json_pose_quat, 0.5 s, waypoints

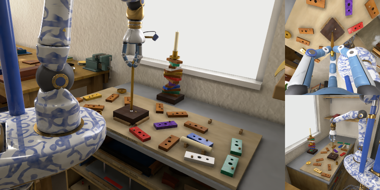R 402 129 275, 0 0 -100, -78 -62 0, 6, tips 0 -11 146, 9 4 146, -10 7 146. Base. Camera -49 -721 499, 48 80 -36, 87 -49 5
{"arm": {"position": [0.402, 0.129, 0.275], "rotation": [0.000, -0.901, 0.433, -0.002], "gripper": 0.006, "thumb": [0.000, -0.011, 0.146], "index": [0.009, 0.004, 0.146], "middle": [-0.010, 0.007, 0.146]}, "base": [0.000, 0.000, 0.000]}

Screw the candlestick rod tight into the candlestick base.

{"arm": {"position": [0.401, 0.129, 0.276], "rotation": [0.000, -0.901, 0.433, -0.001], "gripper": 0.000, "thumb": [0.000, -0.010, 0.146], "index": [0.007, 0.004, 0.145], "middle": [-0.008, 0.006, 0.145]}, "base": [0.000, 0.000, 0.001]}
